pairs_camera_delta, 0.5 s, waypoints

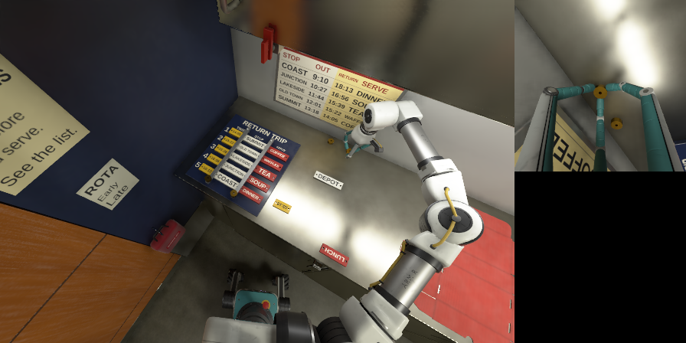R 416 -92 947, 9 31 95, -100 2 9, 23, tips 0 -18 199, 16 9 199, -15 9 199. Base. Camera 821, -1 -45 -89

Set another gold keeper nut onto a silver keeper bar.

position x=-1 y=-11 z=-21 rotation rx=-0.3 ry=-0.5 rz=-1.4 grip=-15 thumb thumb_x=+0 thumb_y=+5 thumb_z=-1 index index_x=-6 index_y=-4 index_z=-2 middle middle_x=+7 middle_y=-4 middle_z=-2
